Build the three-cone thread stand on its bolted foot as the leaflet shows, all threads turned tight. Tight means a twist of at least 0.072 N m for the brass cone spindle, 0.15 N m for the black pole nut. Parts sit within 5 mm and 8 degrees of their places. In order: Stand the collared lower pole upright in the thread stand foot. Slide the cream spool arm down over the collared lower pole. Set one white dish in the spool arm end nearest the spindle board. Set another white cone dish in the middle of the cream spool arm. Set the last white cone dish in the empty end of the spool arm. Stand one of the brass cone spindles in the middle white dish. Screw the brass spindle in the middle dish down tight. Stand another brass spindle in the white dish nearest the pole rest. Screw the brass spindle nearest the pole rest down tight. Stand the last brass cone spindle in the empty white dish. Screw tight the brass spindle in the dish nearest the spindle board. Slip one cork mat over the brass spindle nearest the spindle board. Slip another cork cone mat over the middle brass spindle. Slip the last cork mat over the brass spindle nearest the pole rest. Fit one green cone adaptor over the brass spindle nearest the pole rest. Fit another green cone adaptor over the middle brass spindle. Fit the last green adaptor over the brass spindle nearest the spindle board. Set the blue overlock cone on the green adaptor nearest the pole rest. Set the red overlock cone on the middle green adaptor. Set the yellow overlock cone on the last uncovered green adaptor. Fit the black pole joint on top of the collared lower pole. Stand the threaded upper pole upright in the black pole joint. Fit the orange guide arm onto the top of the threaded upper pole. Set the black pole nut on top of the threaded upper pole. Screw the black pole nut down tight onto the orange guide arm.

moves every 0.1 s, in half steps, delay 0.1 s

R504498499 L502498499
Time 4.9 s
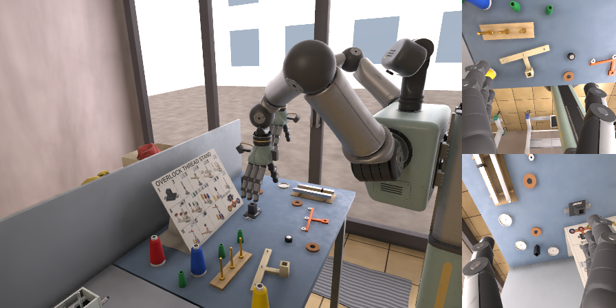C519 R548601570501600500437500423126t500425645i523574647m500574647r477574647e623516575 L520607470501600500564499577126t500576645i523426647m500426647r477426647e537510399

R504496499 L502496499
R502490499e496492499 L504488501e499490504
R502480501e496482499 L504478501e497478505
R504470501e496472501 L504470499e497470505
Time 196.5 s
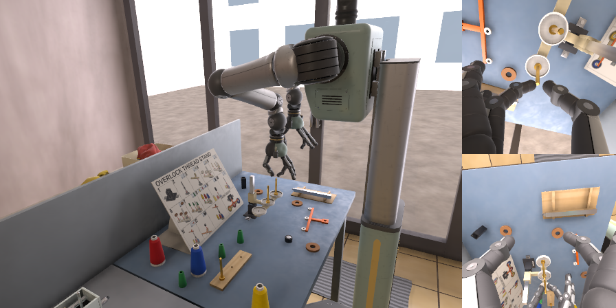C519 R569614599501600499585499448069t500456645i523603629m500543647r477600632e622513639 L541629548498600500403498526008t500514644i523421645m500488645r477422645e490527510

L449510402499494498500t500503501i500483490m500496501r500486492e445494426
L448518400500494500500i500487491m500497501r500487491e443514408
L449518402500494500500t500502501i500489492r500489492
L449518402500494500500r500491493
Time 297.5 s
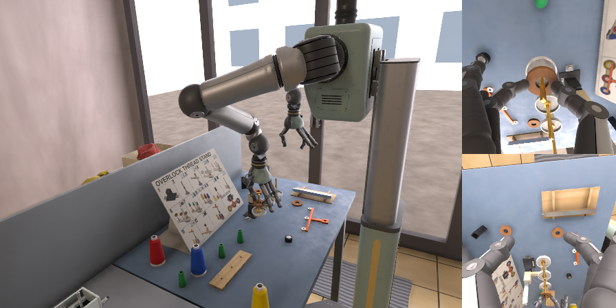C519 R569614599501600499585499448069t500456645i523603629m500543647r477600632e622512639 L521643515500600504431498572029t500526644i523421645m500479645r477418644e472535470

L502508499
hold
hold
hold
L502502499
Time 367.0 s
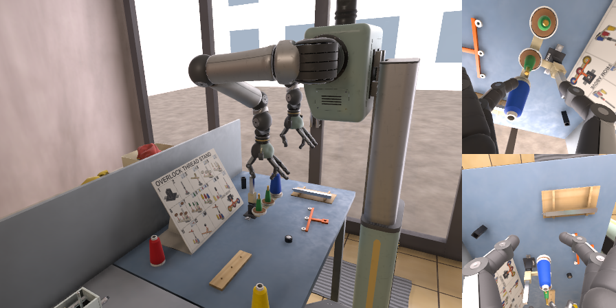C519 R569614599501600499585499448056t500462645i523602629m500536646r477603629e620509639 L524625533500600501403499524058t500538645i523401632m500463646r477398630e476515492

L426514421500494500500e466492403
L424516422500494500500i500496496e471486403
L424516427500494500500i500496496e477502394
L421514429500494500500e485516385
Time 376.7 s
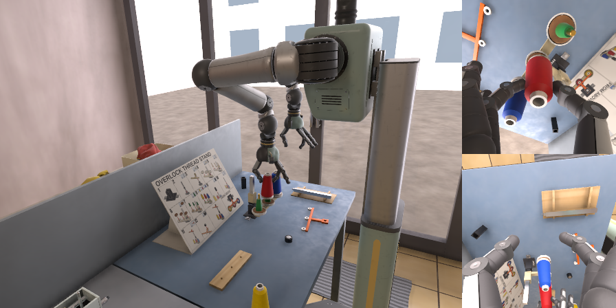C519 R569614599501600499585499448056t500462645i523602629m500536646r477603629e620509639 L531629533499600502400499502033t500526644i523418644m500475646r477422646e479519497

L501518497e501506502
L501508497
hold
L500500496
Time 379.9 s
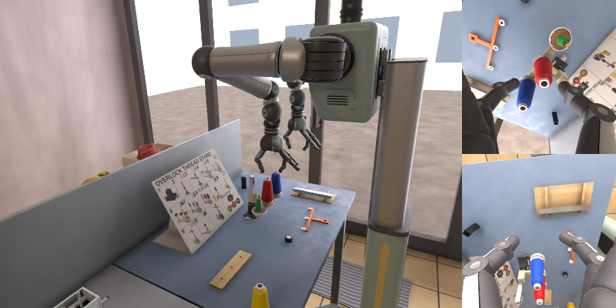C519 R574614591501600499585499448056t500462645i523602629m500536646r477603629e625509630 L536615525499600501400499503054t500537644i523399631m500465646r477397629e483508487

B447529500
B450528500
B456524500
B465519500
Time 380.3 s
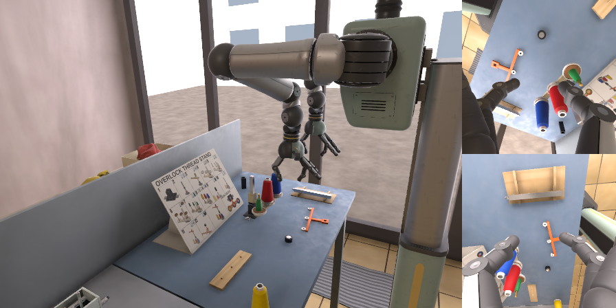C519 R588613566500600500585500448056t500462645i523602629m500536646r477603629e638509608 L550614501499600503400499503054t500537644i523399631m500465646r477397629e496508464

B476513500
B488507501
hold
hold
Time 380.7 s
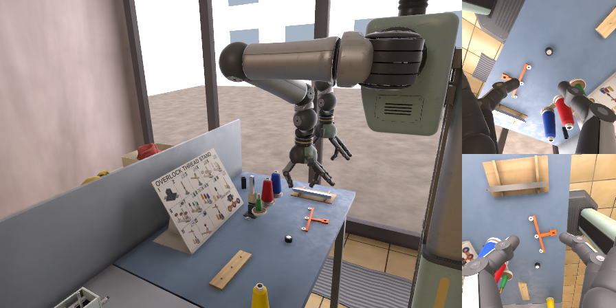C519 R594614555500600500585500448056t500462645i523602629m500536646r477603629e644509596 L556614489499600503400499503054t500537644i523399631m500465646r477397629e503508453

hold
hold
hold
hold
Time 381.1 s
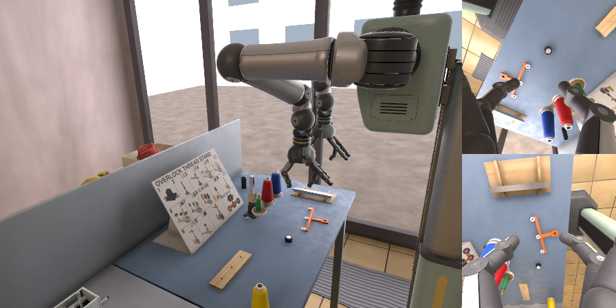C519 R593614557501600499585499448056t500462645i523602629m500536646r477603629e644509597 L555615491499600502400499502054t500537644i523399631m500465646r477397629e502508453

hold
hold
hold
R483498527 L485508472t500501501m500499501
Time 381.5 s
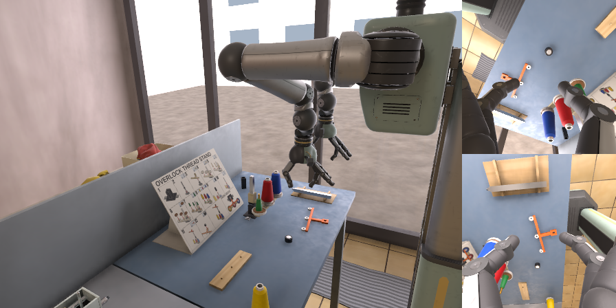C519 R594614556501600500585499448056t500462645i523602629m500536646r477603629e644509596 L556615490499600502400499503054t500537644i523399631m500465646r477397629e502508453

R468498555 L470518439t500502501m500498501
R456496574 L459526417
R450496582 L452530407t500501500m500499500
R448498588 L451530405499500498500e467510405
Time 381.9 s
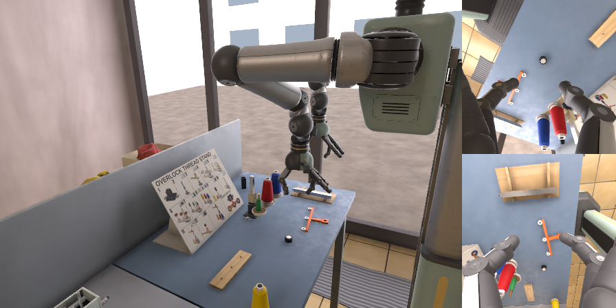C519 R588614567501600499585499448056t500462645i523602629m500536646r477603629e645508597 L550618480499600502400499502057t500538645i523399631m500463647r477397629e497510443

R449498590e469492500 L452528407e475504398
R450498591e459482502 L453528409e479522377
R450496587 L452528407498500501500e489540359
R462500568 L454534402e501546349
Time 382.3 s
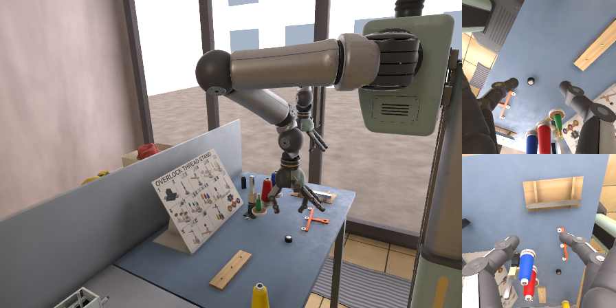C519 R576614587501600499585499448056t500462645i523602629m500536646r477603629e640506597 L539624461500600502400500502058t500539645i523399631m500463647r477397629e491513419

R469496549 L453530404e516536347
R485498526 L453530404e531526352
L451528405e541512364
R502498499 L452528407499500498500e551510373
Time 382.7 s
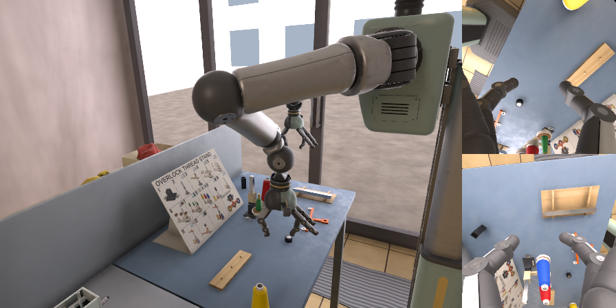C519 R569614599501600499585499448056t500462645i523602629m500536646r477603629e633506596 L529631441500600501400500502058t500539645i523399631m500463647r477397629e494521386

L455528408
L455528408
L454528413498500501500
L462524427
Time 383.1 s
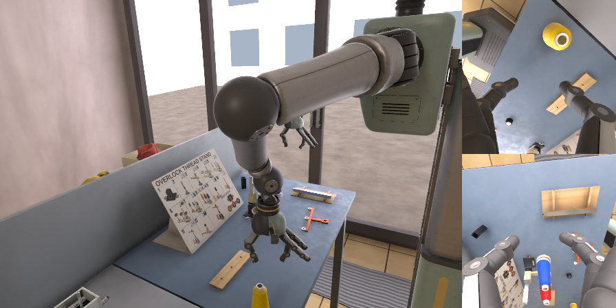C519 R569614599501600500585499448056t500462645i523602629m500536646r477603629e633506596 L519638421501600501400501502058t500539645i523399631m500463647r477397629e506522361

L473516444
L486508469e519500477
Le507506493
L502498499
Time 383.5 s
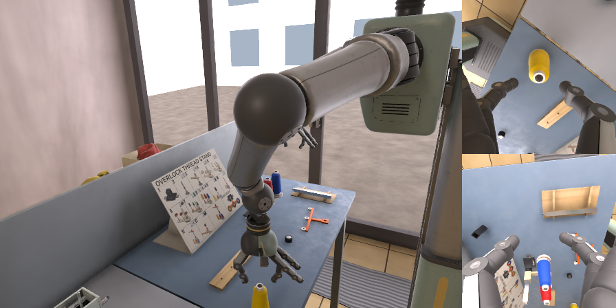C519 R569614599501600500585499448056t500462645i523602629m500536646r477603629e633506596 L512642409501600501400501502058t500539645i523399631m500463647r477397629e513521352

hold
L501502502
L502518503500502500500
L504534502
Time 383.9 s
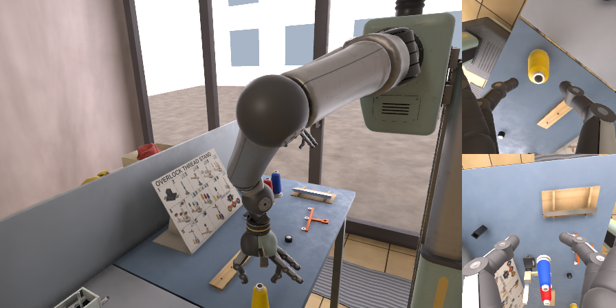C519 R569614599501600500585499448056t500462645i523602629m500536646r477603629e633506596 L512642410501600501400501502058t500539645i523399631m500463647r477397629e513521352

L503540501
L502536499
L502534499
L502530499
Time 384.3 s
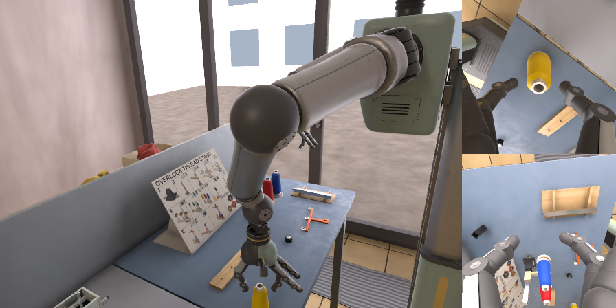C519 R569614599501600500585499448056t500462645i523602629m500536646r477603629e633506596 L512650410501600500400501503058t500539645i523399631m500463647r477397629e511525355

L502518499
hold
hold
hold
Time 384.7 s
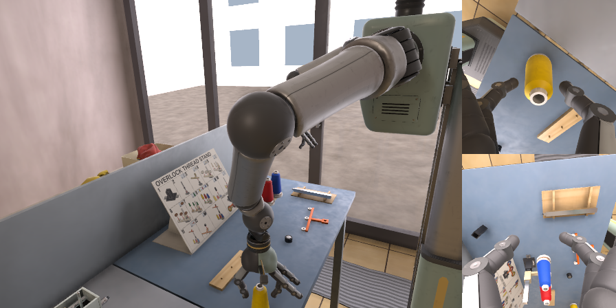C519 R569614599501600500585499448056t500462645i523602629m500536646r477603629e633506596 L512655410501600501400501503058t500539645i523399631m500463647r477397629e510527357

Lt500496500i500498498m500504500
Lt500495500m500505500
Lt500495500m500505500
Lt500495500m500505500
Lt500495500m500505500
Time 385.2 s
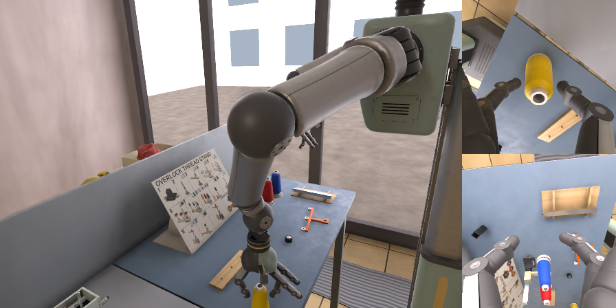C519 R569614599501600500585499448056t500462645i523602629m500536646r477603629e633506596 L512654410501600501400501503049t500535645i523400631m500467647r477397629e510527357

Lt500495500m500506500
Lt500495500m500506500
Lt500495500m500506500
Lt500494500m500506500
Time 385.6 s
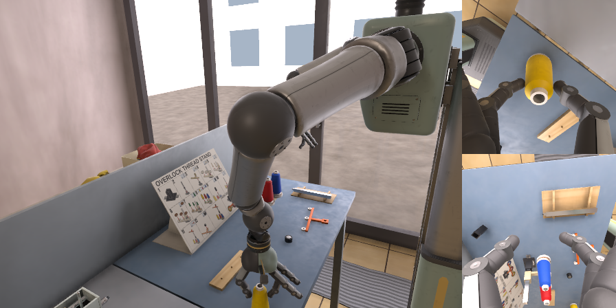C519 R569614599501600500585499448056t500462645i523602629m500536646r477603629e633506596 L512654410501600501400501503038t500529645i523400631m500473647r477397629e510527357

Lt500497499i500498498m500505498
Lt500491497i500501500m500515495r500504504
Lt500485495i500503503m500524491r500506505
L502482499t500482494i500505504m500526490r500506505
L503452501t500482494i500505504m500526490r500506505
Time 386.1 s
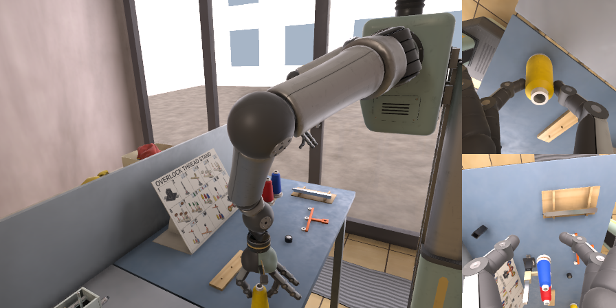C519 R569614599501600500585499448056t500462645i523602629m500536646r477603629e633506596 L512654410501600500400501503034t500527645i523403634m500476646r477401632e510527357

L502424508i500506504r500506505
L504408518i500505504m500526490r500506505
L505410539i500504503r500506504e491474505
L506422564i500505503r500504503e468484536
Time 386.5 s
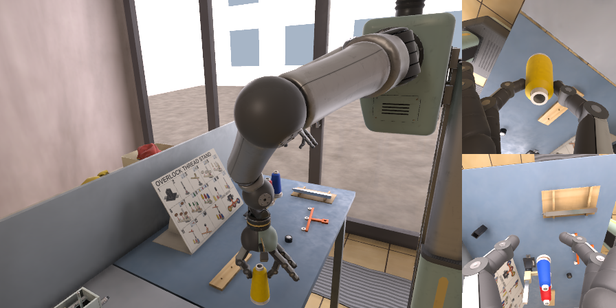C519 R569614599501600500585499448056t500462645i523602629m500536646r477603629e633506596 L513638413501600501400501503033t500527645i523409639m500476646r477408638e512521352

L507442585500500500500i500502501r500503502e449492566
L507462596r500503502
L508474601i500502501r500501501
L511480601i500504502r500501500
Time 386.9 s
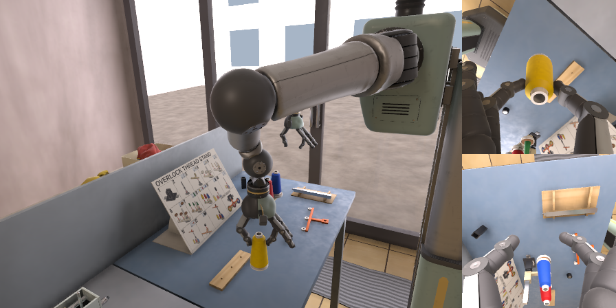C519 R569614599501600500585499448056t500462645i523602629m500536646r477603629e633506596 L514627431500600501400500503033t500527645i523412640m500476646r477412641e503519364

L513482602
L512482600i500504502
L511482601501500502500i500504502r500497498e472498611
L511482601e479492611
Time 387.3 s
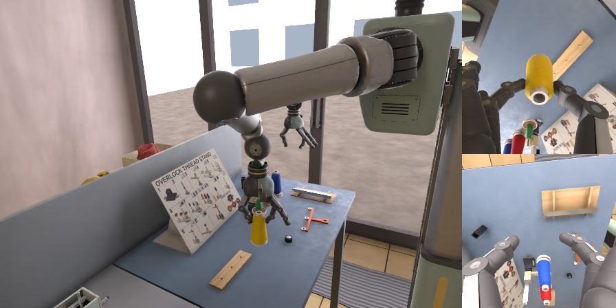C519 R569614599501600500585499448056t500462645i523602629m500536646r477603629e633506596 L516623453500600500400500503033t500527645i523417643m500476646r477417643e494521387

L511482601e488492611
L511482599i500503501e494480609
L510480600e502476611
L509480598e510482604
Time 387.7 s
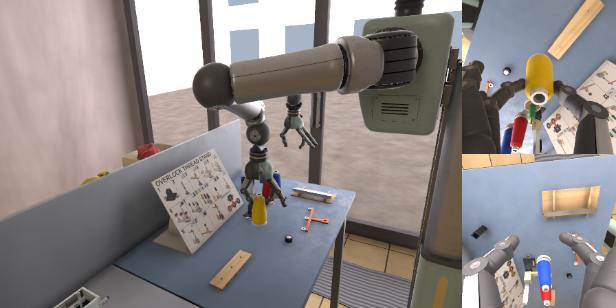C519 R569614599501600500585499448056t500462645i523602629m500536646r477603629e633506596 L518619476500600500400500503033t500527645i523421644m500476646r477415643e491518411

L510480597
L511482599
L510482597e527486594
L509482595501500502500e534470597
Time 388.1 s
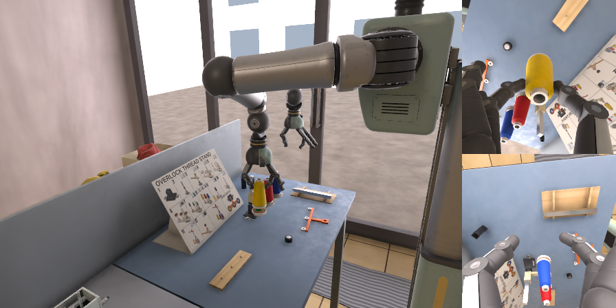C519 R569614599501600500585499448056t500462645i523602629m500536646r477603629e633506596 L520616498500600500400500503033t500527645i523422645m500476646r477415642e494515433

L506482586e534476582
L507486569503500501500
L506490544
L502494515
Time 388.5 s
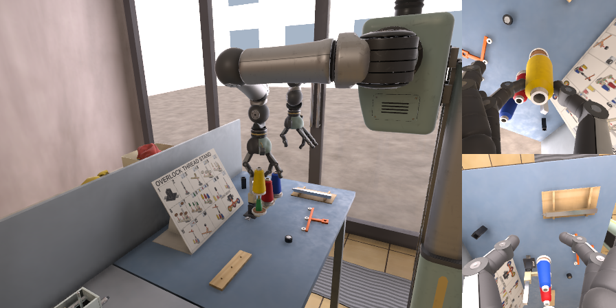C519 R569614599501600499585499448056t500462645i523602629m500536646r477603629e633505596 L521613516499600500400499503033t500527645i523422645m500476646r477415642e501511450

hold
hold
hold
hold
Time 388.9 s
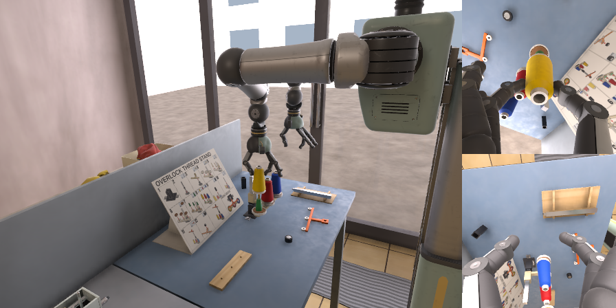C519 R569614599501600500585499448056t500462645i523602629m500536646r477603629e633505596 L521613517499600501400499503033t500527645i523422645m500476646r477415642e502511452

hold
hold
L500500496
hold
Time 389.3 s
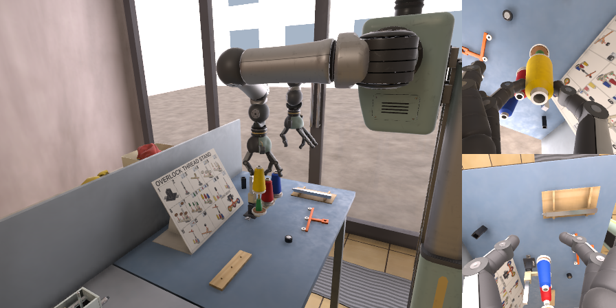C519 R569614599501600499585499448056t500462645i523602629m500536646r477603629e633505596 L521613517499600501400499503033t500527645i523422645m500476646r477415642e502511452

L500498496
hold
L501500497
L501512497498500501500
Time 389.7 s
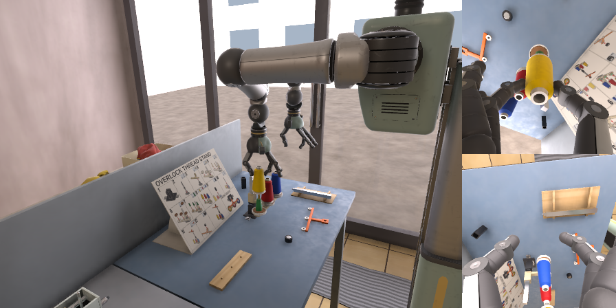C519 R569614599501600499585499448056t500462645i523602629m500536646r477603629e633505596 L521613517499600501400499503033t500527645i523422645m500476646r477415642e502511452

L499526498497500499500
L497538499
L499548498
L500552496
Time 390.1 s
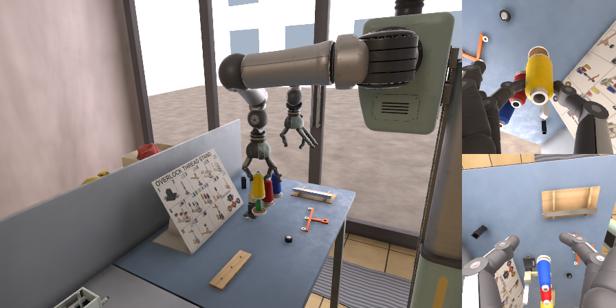C519 R569614599501600499585499448056t500462645i523602629m500536646r477603629e633505596 L521620517499600499400500503033t500527645i523422645m500476646r477415642e503515453

L500550496
L500544496
L501536497
L501526497
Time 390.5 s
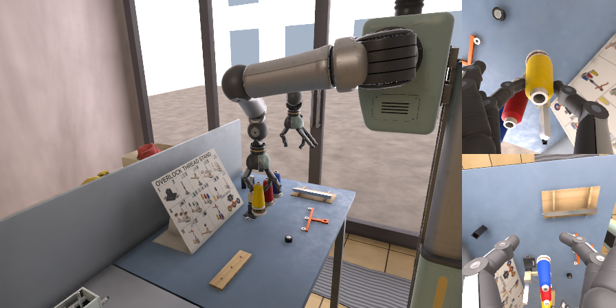C519 R569614599501600499585499448056t500462645i523602629m500536646r477603629e633505596 L520631517499600499400500503033t500527645i523422645m500476646r477414642e504522454

L502518496
hold
L501500497
hold
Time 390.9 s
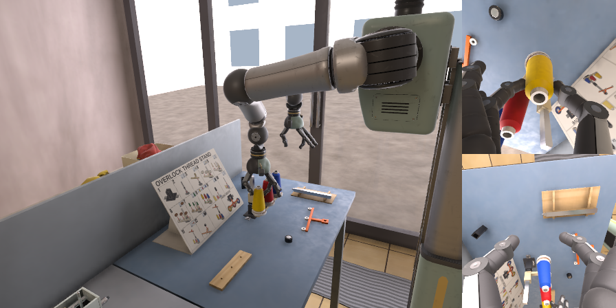C519 R569614599501600499585499448056t500462645i523602629m500536646r477603629e633505596 L521634517499600500400499503033t500527645i523422645m500476646r477414642e505525455

hold
Lt500487496i500501500m500520493
Lt500496499i500501500m500507498r500499500
Lt500501500i500499500m500500501
L501500497500498500500i500499500m500499500
Lt500501500
L501500497500502500500t500501500m500500499
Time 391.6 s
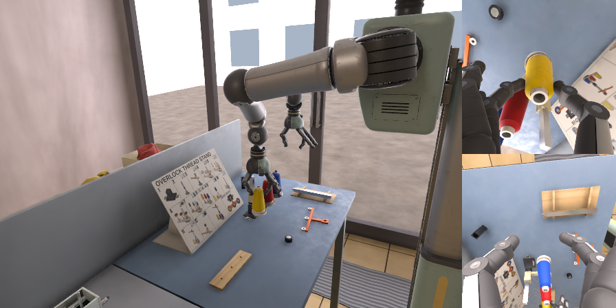C519 R569614599501600499585499448056t500462645i523602629m500536646r477603629e633505596 L520634517500600499400500502037t500529645i523421645m500474647r477414642e505525455

Lt500503500i500499499m500497500r500499500
L502492496500498500500t500507500i500491495m500492500r500494496
L501464494500498500500t500509500i500485491m500490500r500490493
L502438487501502502500t500506500i500484490m500494500r500490493
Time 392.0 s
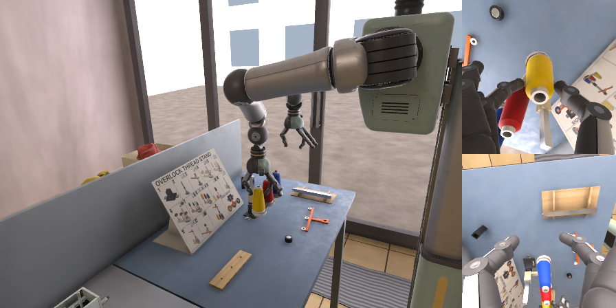C519 R569614599501600499585499448056t500462645i523602629m500536646r477603629e633505596 L521633517500600499400500502045t500532645i523417642m500469647r477411640e505525455

L502436457500510500500i500485490r500493495e473450467
L504448422500518500500i500490493r500496497
L504466399500524500500i500494495r500496497
L503478390499526498500i500497498r500496496
